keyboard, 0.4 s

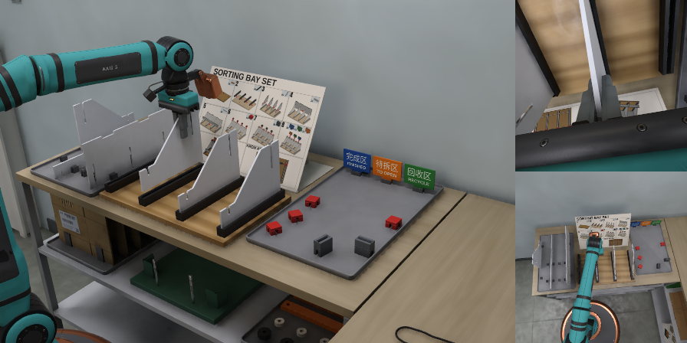R -243 660 1608, 0 100 0, -78 0 62, 5. Base. Camera 827, -2 44 90, 100 5 0

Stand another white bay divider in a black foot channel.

> f19 s1 x4
